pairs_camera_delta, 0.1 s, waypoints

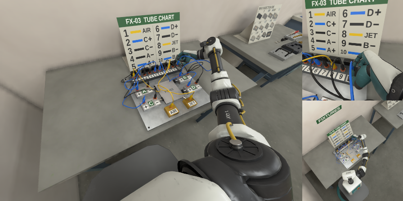R 184 -256 705, -65 57 50, -37 -81 45, 2, tips 18 34 106, 19 57 108, 6 45 63, -10 43 56, -22 42 51. Base. Head -27 48. Camera 487, 7 -55 -83

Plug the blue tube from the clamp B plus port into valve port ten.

position x=-1 y=+7 z=+10 rotation rx=-0.6 ry=+0.0 rz=+0.0 grip=-2 thumb thumb_x=+2 thumb_y=+22 thumb_z=-14 index index_x=+4 index_y=-21 index_z=-14 middle middle_x=+0 middle_y=+0 middle_z=+0 ring ring_x=+1 ring_y=-1 ring_z=+1 little little_x=+0 little_y=+0 little_z=+0 | base forward=+0 left=+0 turn_left=+0.0 | head pan=+0.2 tilt=+0.0
